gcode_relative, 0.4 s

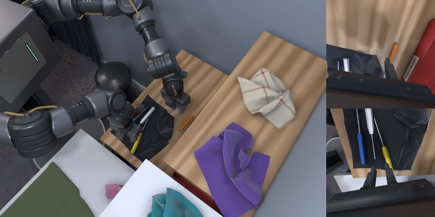R 538 14 854, -1 0 -100, 100 -3 -1, 25. L 661 206 862, 13 -2 -99, 96 -23 14, 24. Base. Camera 858 -269 1842, -23 41 -88, 90 44 -3

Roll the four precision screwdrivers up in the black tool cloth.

T1 G91 G1 X13.0 Y-4.6 Z1.3 A0.1 B-0.3 C3.4 S24.7
